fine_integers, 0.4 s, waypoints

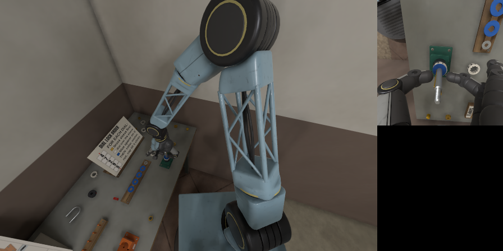R 428 316 66, -1 -3 -100, 35 94 -3, 26, tips 0 -27 158, 30 110 169, 0 23 160, -30 110 169. Base. Camera 18 201 819, 64 -3 -76, -4 -100 0
42766,31622,6575,-5594,-30894,426,2635,0,-2662,15773,3034,10975,16890,0,2302,15955,-3034,10963,16898,0,0,0

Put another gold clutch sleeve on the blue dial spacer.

40454,32027,14462,-5730,-30882,414,3290,0,-2983,15771,3034,12139,16050,0,2635,15953,-3034,12248,15916,-6,0,3
